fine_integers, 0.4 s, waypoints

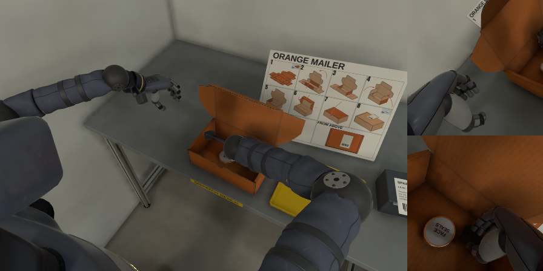R 609 -31 886, -1 0 -100, 100 -4 -1, 21, tips 15 31 123, 21 67 125, 4 67 125, -13 65 121, -27 65 109. L 607 265 1027, 16 -7 -98, -91 37 -18, 40, tips 15 -20 124, 21 -75 125, 4 -74 125, -13 -75 122, -27 -77 110. Base. Camera 111 -223 1675, 51 37 -78, 51 -86 -7
60886,-3056,88557,-22601,-21749,122,2124,1478,3087,12349,2068,6708,12541,363,6715,12465,-1252,6544,12137,-2716,6502,10925,60749,26525,102746,-16914,25192,-2247,3977,1485,-1983,12389,2142,-7479,12508,358,-7441,12521,-1283,-7483,12201,-2703,-7665,10958,0,0,0

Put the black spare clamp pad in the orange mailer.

60886,-3056,87957,-22626,-21756,88,696,1524,4407,11941,2036,5813,12301,382,6361,12352,-1237,6375,12094,-2723,6640,10935,60674,26494,102689,-16970,25179,-2352,3979,1498,-1958,12390,2139,-7485,12505,361,-7447,12517,-1279,-7489,12197,-2710,-7681,10957,-6,0,8
